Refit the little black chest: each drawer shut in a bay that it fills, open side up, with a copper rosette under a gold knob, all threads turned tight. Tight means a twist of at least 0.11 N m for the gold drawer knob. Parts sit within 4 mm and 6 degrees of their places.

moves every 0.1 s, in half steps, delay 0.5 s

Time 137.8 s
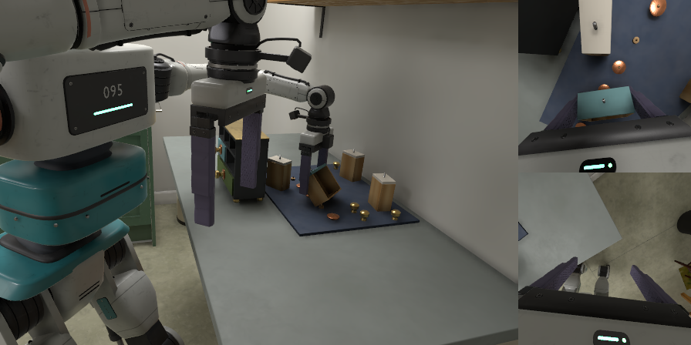C521 R493563379500600500462500407128e439507328 L546616522501600499554500584100e480541558

L558526411497564497500
L534530452501540498500
L513526479499516497500
L503528490498506499500
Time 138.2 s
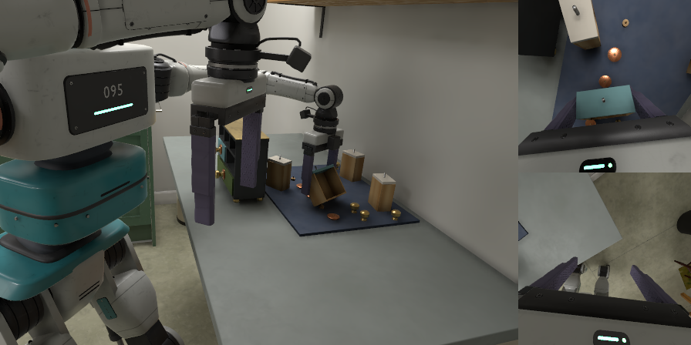C521 R493563379501600500462500407128e439507329 L551614513498600501580501561100e489542551

L502528494499502502500
L501526496
hold
hold
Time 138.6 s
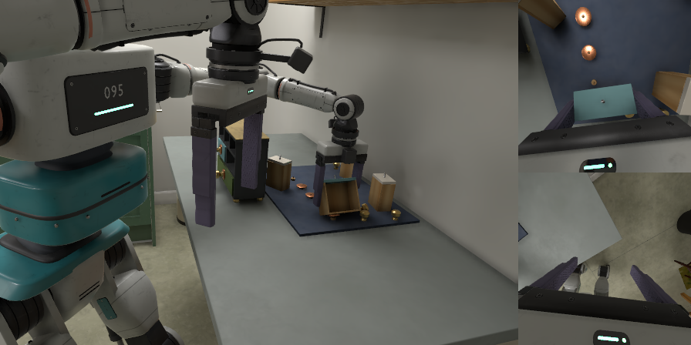C521 R493563379501600500462500407128e439507328 L559618500500600500595500532099e498544542

hold
L496500505
L490486518
L473482550500492500500
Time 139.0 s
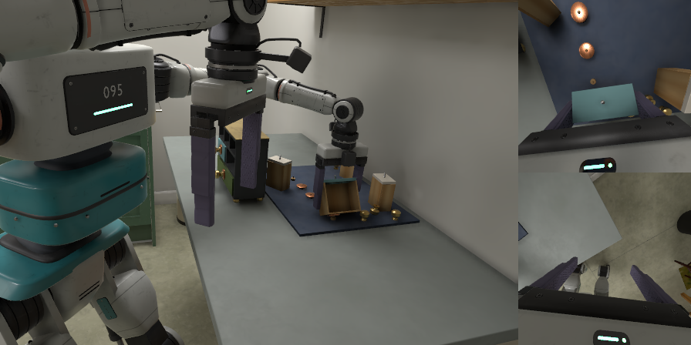C521 R493563379500600500462500407128e439507328 L560619500500600500595500531100e498544541

L454486578500488500500
L449500587500488500500
L453512582501490503500
L472520550499494502500
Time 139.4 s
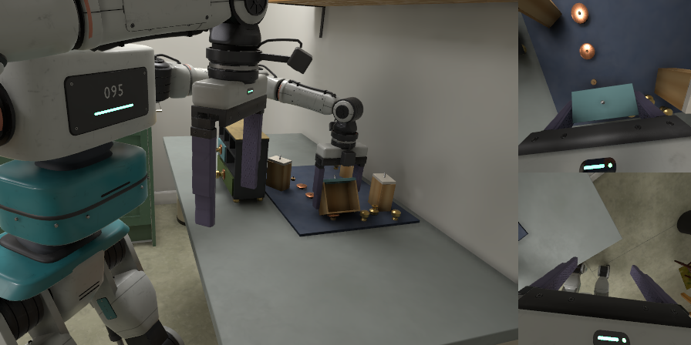C521 R494564379500600500462500407128e439507328 L559618501499600500595501530100e497544543

L488522519
L496518507
L498516508
L496518507
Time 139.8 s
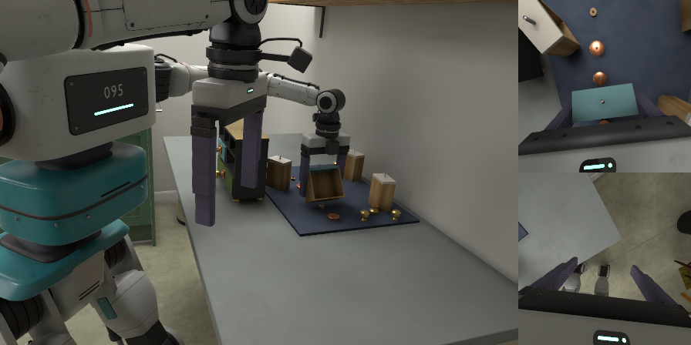C521 R493563379500600500462500407128e439507328 L548618519500600500592500538100e484542555

hold
hold
L498498506503496503500
L499474502503492503500
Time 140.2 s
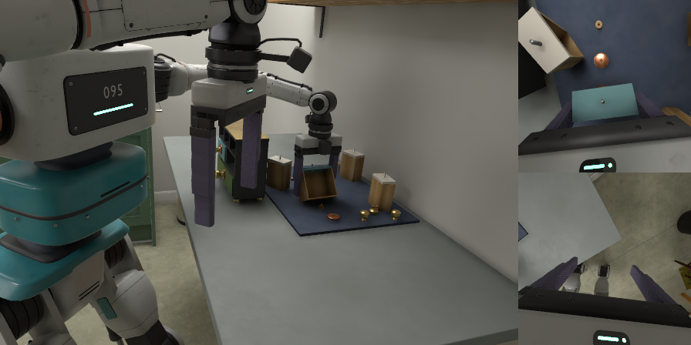C521 R493563379500600500462500407128e439507328 L547619521501600499592500539100e481542557

L507440483502478501500
L512416468502462501500
L517414461502452501500e529484480
L518422462500448500500e533484477
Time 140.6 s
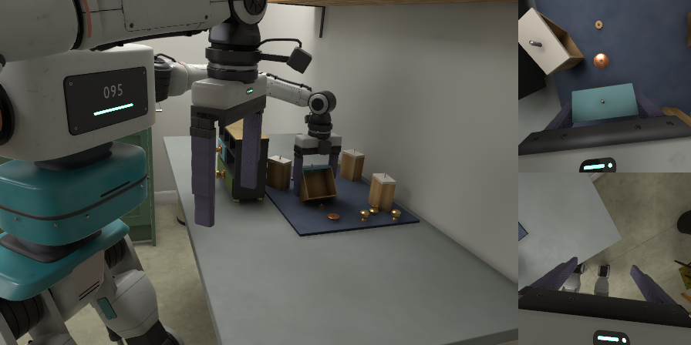C521 R493563379500600500462500407128e439507328 L547619521500600499592500540100e481542557

L514444471500460500500e523488480
L508466482500476500500
L505484491500486500500
L501494496
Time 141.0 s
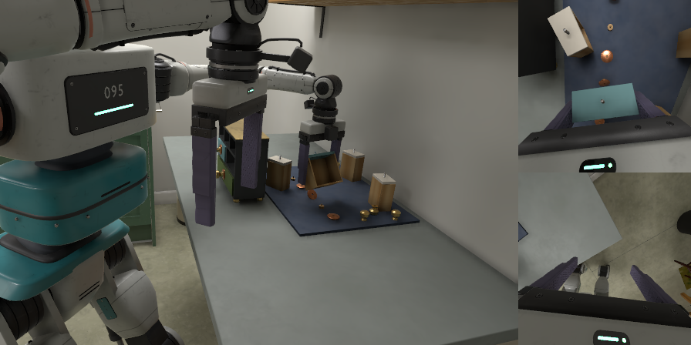C521 R493563379500600500462500407128e439507328 L549603516500600500578500562100e485540554

L501496498
L501498498500500500500
hold
hold
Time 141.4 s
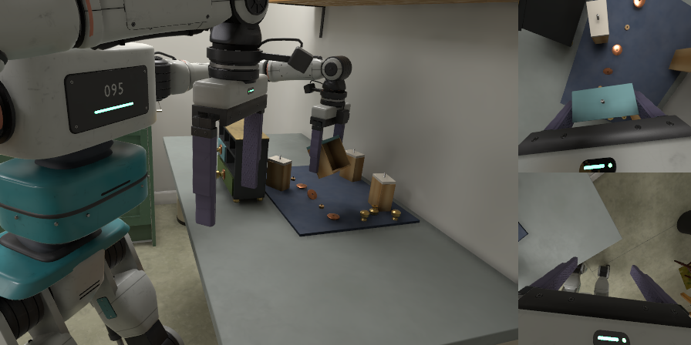C521 R493563379500600500462500407128e439507328 L551595511500600501562500579100e489538551

hold
L506504513504510499500
L512510527511522497500
L520516542520536498500
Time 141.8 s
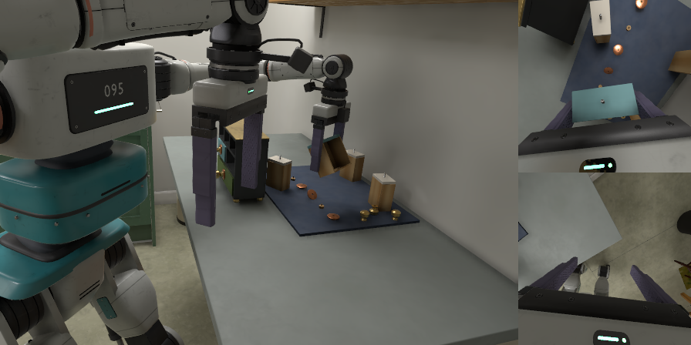C521 R493563379500600500462500407128e439507328 L551594511499600501562500579100e489538551

L526520557527546500500
L530524564530552503500
L533524569532558506500
L533522569535558509500
L533522569536556512500e512500489
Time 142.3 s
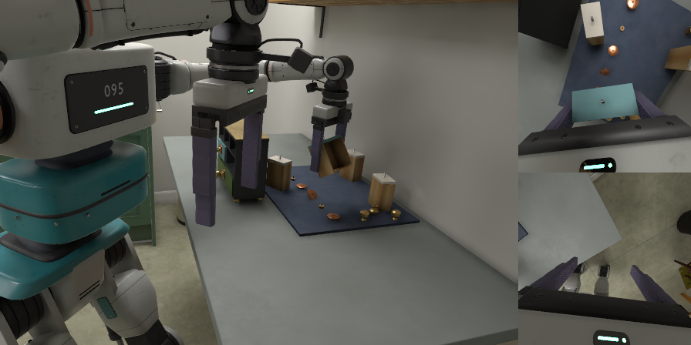C521 R493563379500600500462500407128e439507328 L554596516501600509574493567100e490538550

L533526569537556516500e512500487
L534530565534552517500
L526540550527540515500
L516548535518526510500
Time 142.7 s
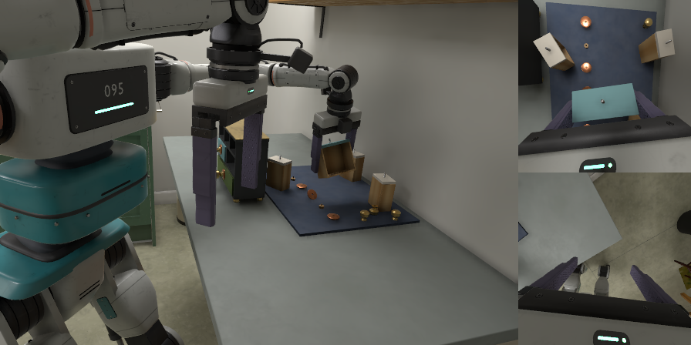C521 R493563379500600500462500407128e439507328 L561601531505595531595486528100e493540548

L507542517509514505500
L503528505504506501500
L500514500
L500506500
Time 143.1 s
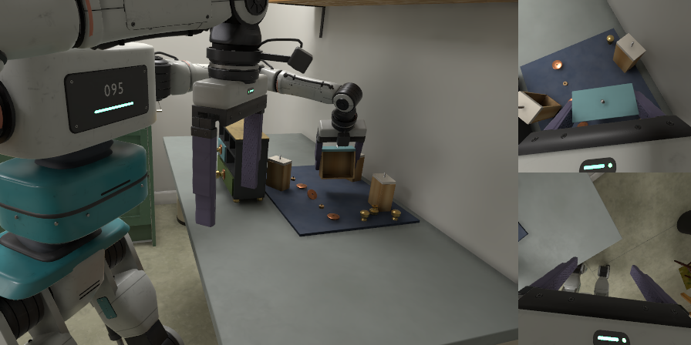C521 R493563379500600500462500407128e439507328 L568609545508585551599497488100e496541545

L500502500
hold
hold
L500500500
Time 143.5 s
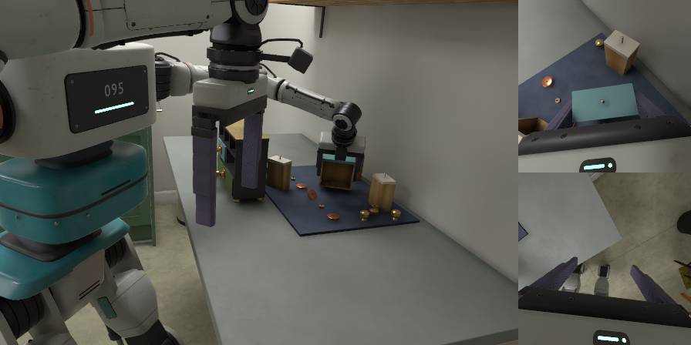C521 R493563379500600500462500407128e439507328 L569615548510583555598500481100e496543544

L501500498
hold
L501502498
hold
L500506500
L500508500
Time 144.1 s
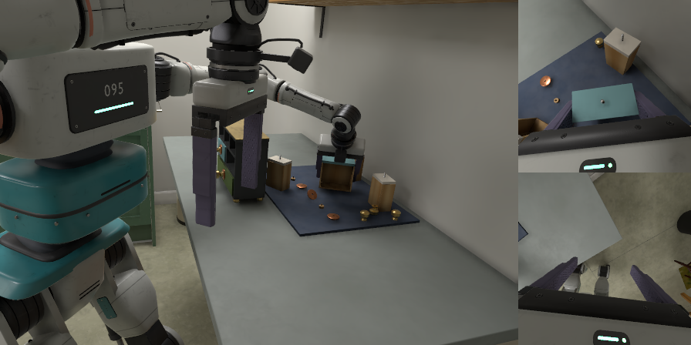C521 R493563379500600500462500407128e439507328 L569616548510583555598500482100e496543544

L500510500
L500510500
hold
L500500500
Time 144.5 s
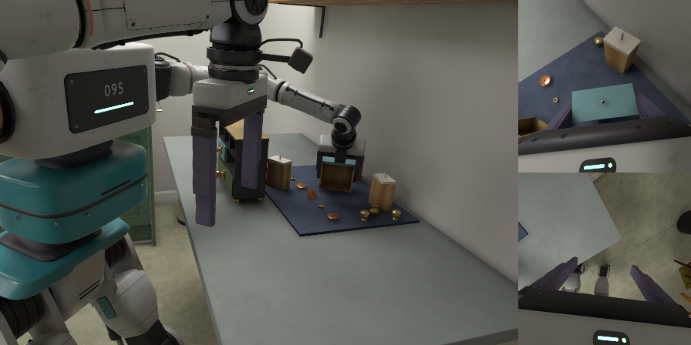C521 R493563379500600500462500407128e439507328 L569616547510583555598500482100e496544543

hold
hold
hold
hold
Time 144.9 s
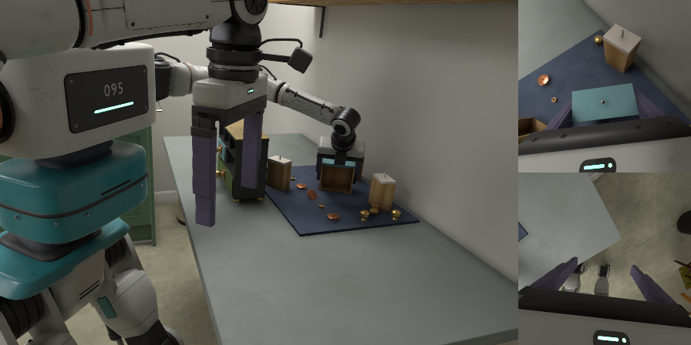C521 R493563379500600500462500407128e439507328 L569618547510583555598500482100e497544543

hold
L500502500500500500514
hold
hold
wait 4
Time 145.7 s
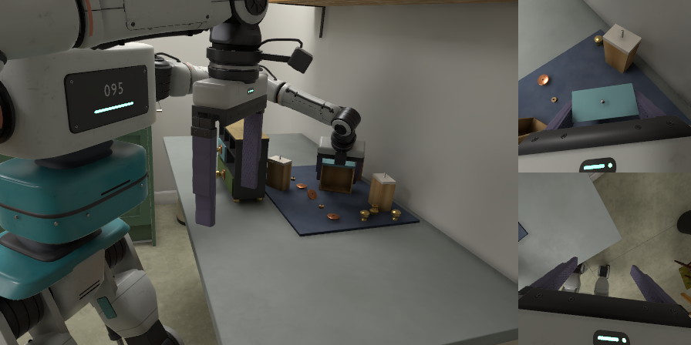C521 R493563379500600500462500407128e439507328 L569618547510583555598500482100e497544543

hold
L500478500
L499454497
L499428496
L500408494500498500500
L496406486499492502500
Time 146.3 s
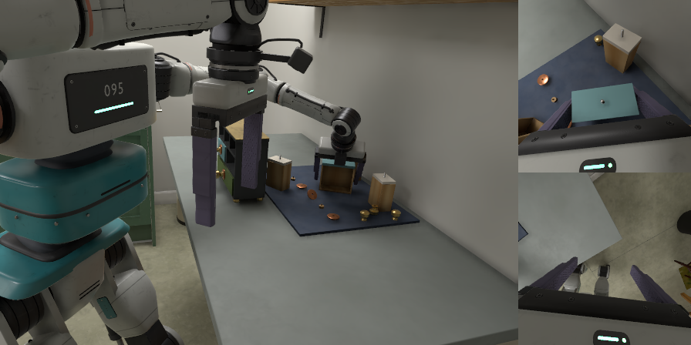C521 R493563379500600500462500407128e439507328 L569618547510583555598500482114e497544543

L488420473501484503500
L476460444503464503500
L464500417507442504460e557498421
Re500498500 L456522400513434506460e562490398
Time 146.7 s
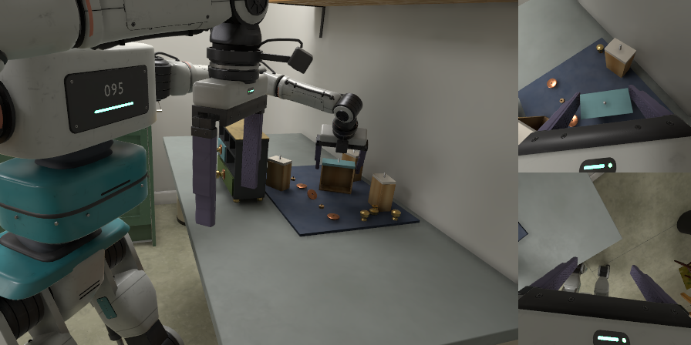C521 R493563379500600500462500407128e439507328 L568600546510583554598500483114e496540545

Re500502500 L453526399515432507460e555478385
L451540415518436504500e540488393
L454560435518448502460e525512414
L462578475510468501460e513528460
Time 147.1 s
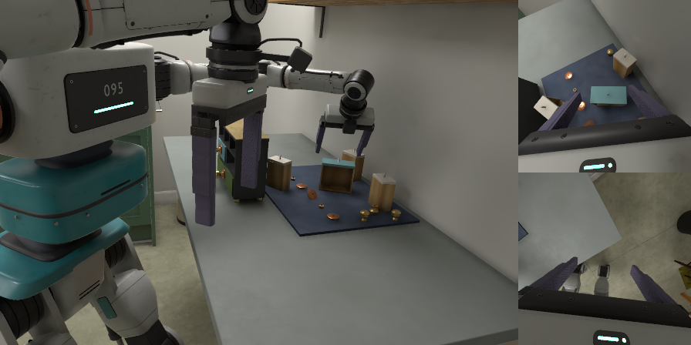C521 R493563379500600500462500407128e439506328 L563593534493582556600502509114e503538534

L474584510502488501472e499532502
L483566520
L489540513
L496518507
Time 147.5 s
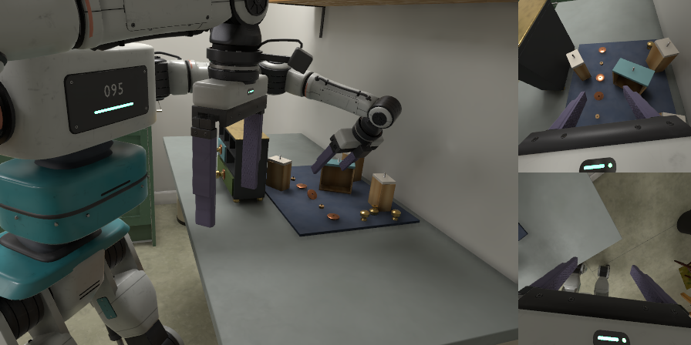C521 R493563379500600500462500407128e439507328 L552605515462573557583500556074e513537512

L499510504
hold
hold
hold
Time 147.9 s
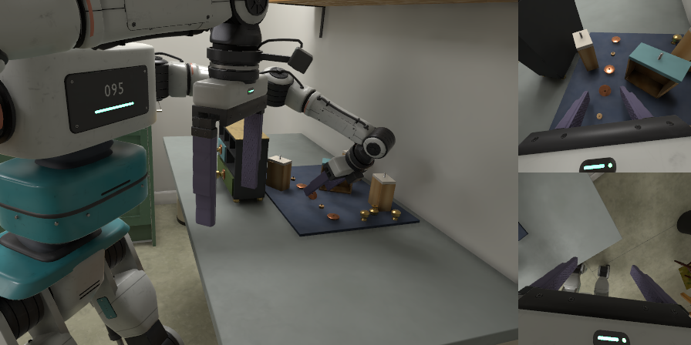C521 R493563379500600500462500407128e439507328 L548617518460573556581500558053e512542513

L496506505
L493512510
L492514512
L494512511
L496508505
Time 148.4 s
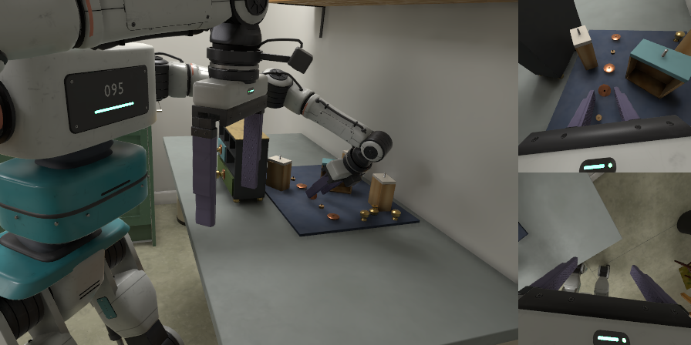C521 R493563379500600500462500407128e439507328 L548618518460573556581500558045e512543513

L497504501
L499502502
hold
hold
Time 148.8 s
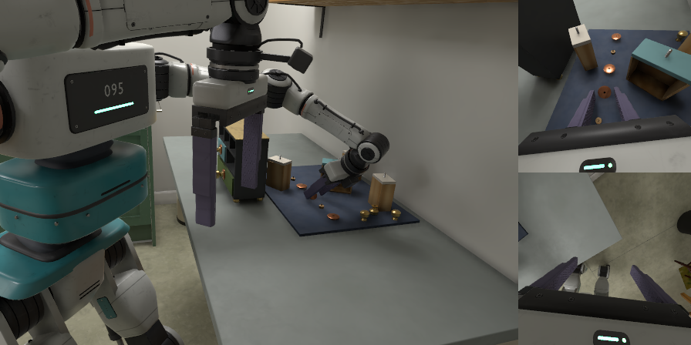C521 R493563379500600500462500407128e439507328 L547620520460573556581500558045e512544515

hold
L500500500502500501477
hold
L500500500500500500500
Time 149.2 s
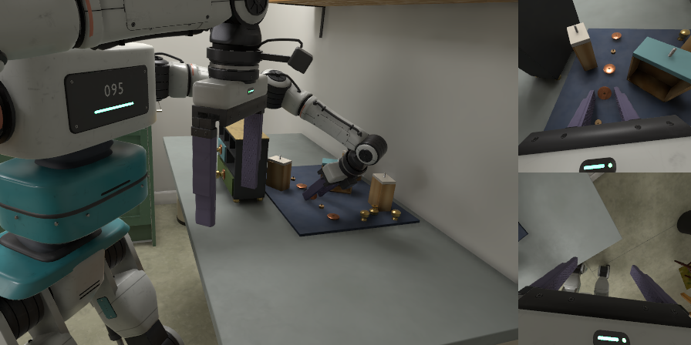C521 R493563379500600500462500407128e439507328 L547621521460573556582500558045e511544516

hold
hold
hold
L500488500
L500466500500500500492
